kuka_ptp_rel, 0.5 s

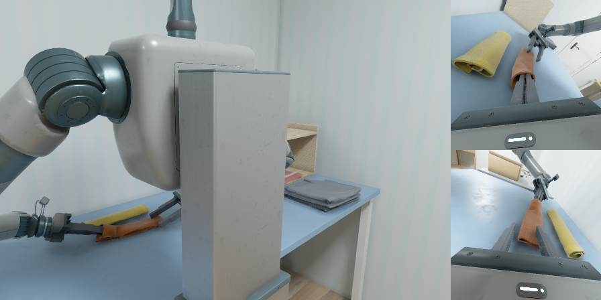R joints 18 52 -54 88 -42 49 -121, 466 -182 32, 10 95 -31, 98 -4 20, 56. L joints 38 32 -69 75 -50 57 -57, 514 19 37, -20 -92 -33, -75 -7 66, 5. Torso joints 831. Base. Camera -522 438 563, 69 -69 -22, -71 -71 1

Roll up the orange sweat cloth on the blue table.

R: PTP_REL {A1 -0.17, A2 -0.45, A3 0.06, A4 -0.76, A5 -0.02, A6 0.29, A7 -0.49}
L: GRIP(4.6)
